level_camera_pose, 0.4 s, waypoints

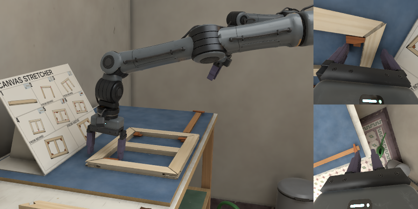R 265 276 1668, -37 91 19, 46 0 89, 32. L -161 427 1071, -9 100 3, -95 -10 29, 94. Base. Camera 460, 0 24 97, 100 -1 0
R566569667463591519546500589032 L460607518491600503405490529094 B500500500

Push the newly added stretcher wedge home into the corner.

R566569667462591518546501589032 L463606516491600503405490530094
